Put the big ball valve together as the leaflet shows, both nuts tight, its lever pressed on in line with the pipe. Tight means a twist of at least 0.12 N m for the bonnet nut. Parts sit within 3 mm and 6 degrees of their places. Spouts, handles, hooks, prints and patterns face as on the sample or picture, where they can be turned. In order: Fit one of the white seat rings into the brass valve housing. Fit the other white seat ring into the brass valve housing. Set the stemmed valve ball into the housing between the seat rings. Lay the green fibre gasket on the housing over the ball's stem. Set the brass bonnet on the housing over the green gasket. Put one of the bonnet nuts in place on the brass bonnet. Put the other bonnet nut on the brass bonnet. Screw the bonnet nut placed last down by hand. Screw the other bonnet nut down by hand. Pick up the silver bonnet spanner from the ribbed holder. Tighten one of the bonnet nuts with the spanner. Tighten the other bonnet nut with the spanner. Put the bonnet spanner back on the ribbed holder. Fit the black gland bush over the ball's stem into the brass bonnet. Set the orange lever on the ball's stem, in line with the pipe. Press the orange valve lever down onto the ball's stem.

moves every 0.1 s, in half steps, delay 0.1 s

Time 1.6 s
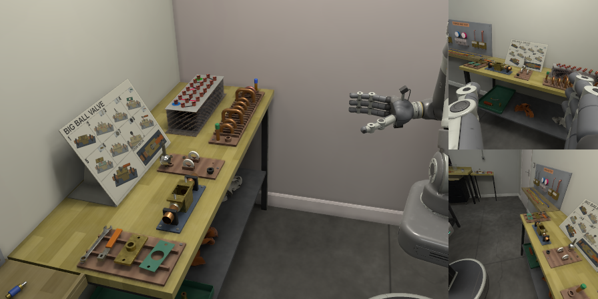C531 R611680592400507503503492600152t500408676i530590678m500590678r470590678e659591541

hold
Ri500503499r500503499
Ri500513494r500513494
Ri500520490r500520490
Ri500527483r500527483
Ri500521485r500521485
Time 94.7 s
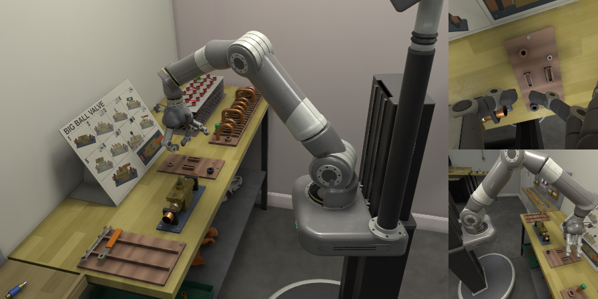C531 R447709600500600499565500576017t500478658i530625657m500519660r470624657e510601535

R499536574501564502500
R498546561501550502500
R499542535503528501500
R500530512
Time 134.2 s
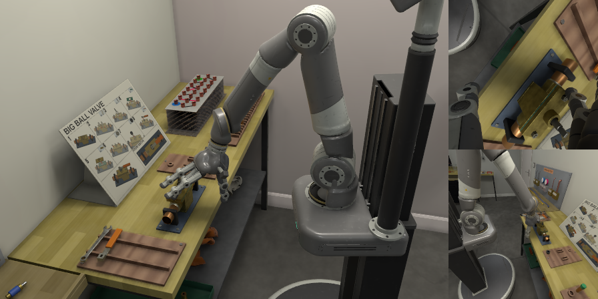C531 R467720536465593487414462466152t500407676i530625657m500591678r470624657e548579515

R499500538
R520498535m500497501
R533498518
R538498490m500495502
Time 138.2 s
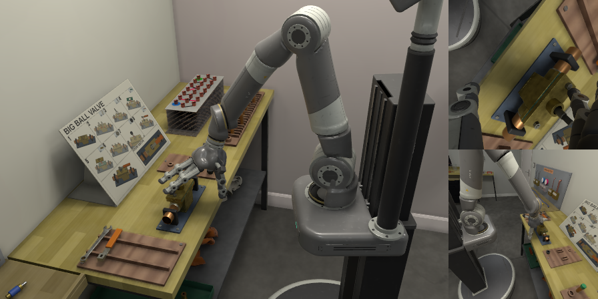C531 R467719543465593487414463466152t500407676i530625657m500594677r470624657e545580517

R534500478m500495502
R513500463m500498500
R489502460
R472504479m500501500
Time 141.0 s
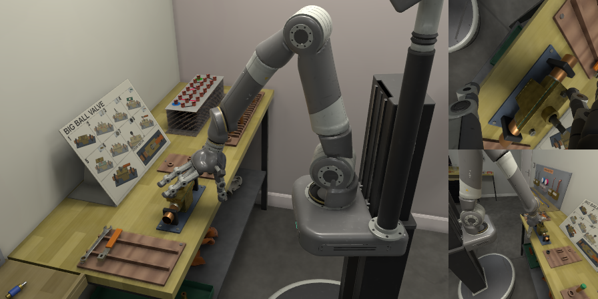C531 R465720539465593487414463466152t500407676i530625657m500594677r470624657e546580516

R529498530m500496501
R537498504m500495502
R534500478m500496501
R511500464m500499500
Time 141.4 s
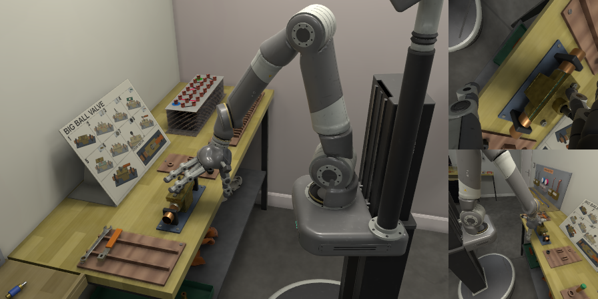C531 R471719542465593487414462467152t500407676i530625657m500590678r470624657e548579517

R489502460
R471504477m500501500
R463502503m500501500
R472502523
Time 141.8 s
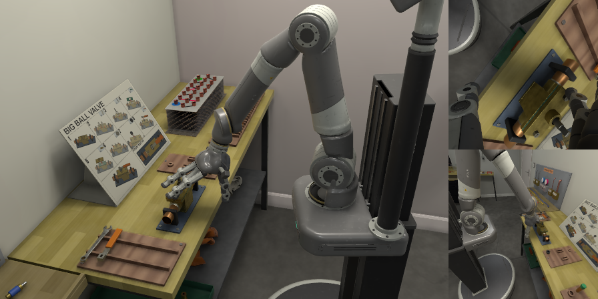C531 R468720536465593487414463466152t500407676i530625657m500590678r470624657e549579515

R483500535
R492492526
R493484508m500497502
R494472490m500498501
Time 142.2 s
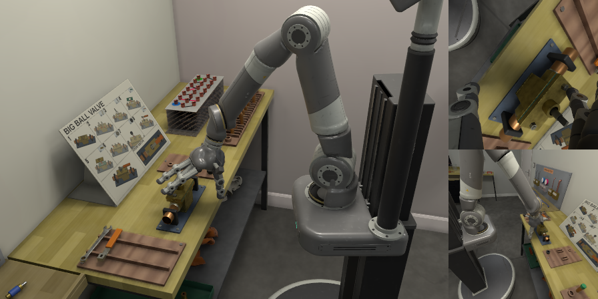C531 R465719541465593487414463466152t500407676i530625657m500591678r470624657e545580517

R499466478m500499500
R503476482
hold
hold
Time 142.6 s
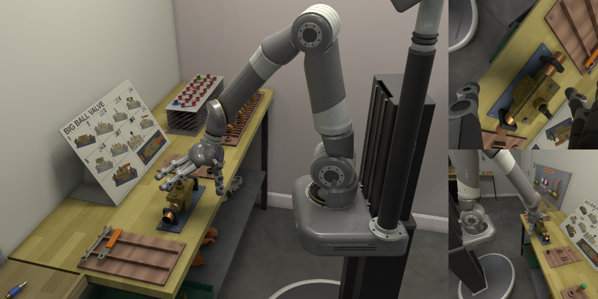C531 R465713538465593487413463467152t500407676i530625657m500590678r470624657e550579515

hold
R499486498t500504500m500496500
R494472497t500512500m500488500
R475460484501508497500m500488500
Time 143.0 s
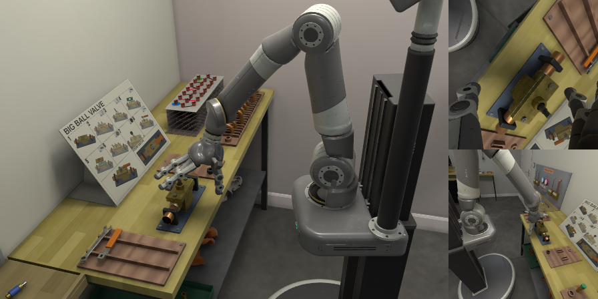C531 R464711538465593487414462467152t500410677i530625657m500587678r470624657e551579514

R453456470500516493500t500510499m500489499
R428470456499522491500t500508499m500489499
R413490449498526489500t500507500m500488500
R408500444498528489500t500507500m500487500
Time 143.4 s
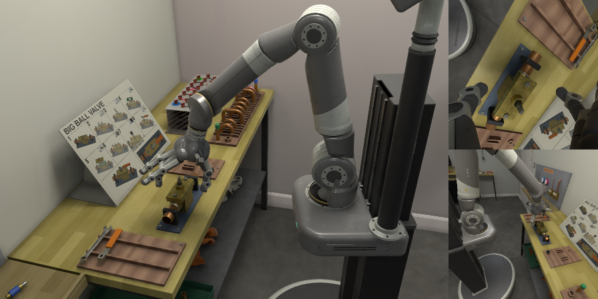C531 R452704531469595491408467479124t500423676i530625657m500570678r470624657e550579512

R410502443501528490500t500507500m500487501
R410502443501528490500t500508499m500488500e419526468
R408504444499528491500t500508499m500488500
R410504443499528491500t500509500m500488500
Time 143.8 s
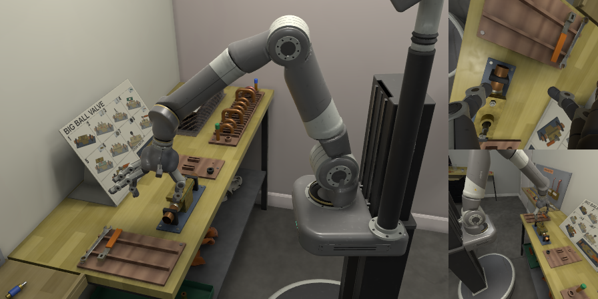C531 R431704518476597497403476499100t500432676i530625657m500555678r470624657e533583508

R411502445499528491500t500509500m500488500
R408502444499528491500t500510500m500488500
R408504444499528491500t500510500m500488500
R411506445500526493500t500510500m500488500
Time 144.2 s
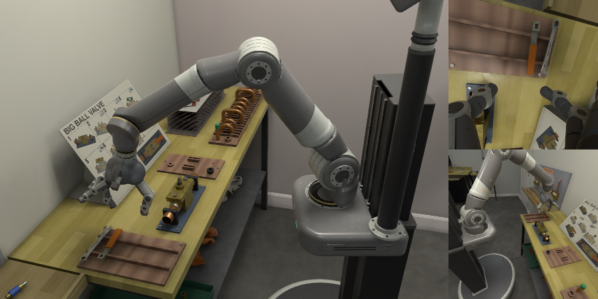C531 R411705506485599501403485521075t500442676i530625657m500540678r470624657e514594500

R413508449500526493500t500510500m500488500
R423522454499524494500t500512500m500488500
R437536462499518494500t500512500m500488500
R462538478499510498500t500512500m500494500
